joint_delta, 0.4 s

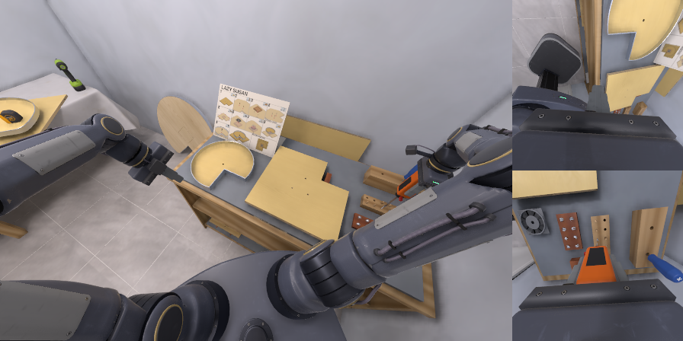R joints 74 13 12 83 -13 66 -107, 231 -632 219, 1 0 -100, 74 -67 0, 42. L joints -11 11 -7 101 7 67 42, 415 148 290, 1 -42 -91, 64 -69 33, 0. Torso joints 552. Base. Head -14 52. Camera 45 -20 739, 60 -15 -79, -24 -97 0

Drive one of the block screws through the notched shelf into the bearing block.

R453436518535494539562490 L500500500501500499499500 B500500500
